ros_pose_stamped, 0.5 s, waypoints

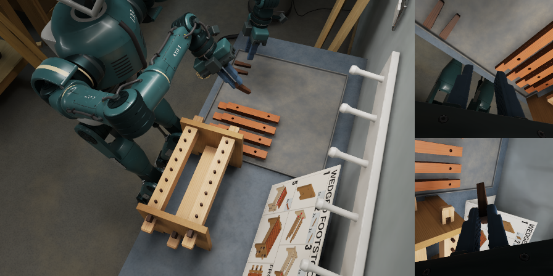R 461 4 1120, 65 -2 -76, 71 37 60, 11. L 432 237 1005, -17 -18 -97, 49 -87 7, 30. Base. Camera 663 -594 1863, -24 46 -86, 93 37 -7
right_pose: {position: {x: 0.4611, y: 0.0038, z: 1.1202}, orientation: {x: 0.528, y: 0.774, z: 0.190, w: 0.293}}
right_gripper: {position: 0.0108}
left_pose: {position: {x: 0.4317, y: 0.2375, z: 1.0047}, orientation: {x: 0.961, y: 0.245, z: -0.108, w: 0.066}}
left_gripper: {position: 0.0299}
base: {forward: 0.0000, left: 0.0000, turn_left: 0.000}

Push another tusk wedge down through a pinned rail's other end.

right_pose: {position: {x: 0.4643, y: -0.0330, z: 1.0981}, orientation: {x: 0.665, y: 0.696, z: -0.027, w: 0.271}}
right_gripper: {position: 0.0000}
left_pose: {position: {x: 0.3839, y: 0.2914, z: 0.9158}, orientation: {x: 0.999, y: 0.043, z: -0.018, w: 0.012}}
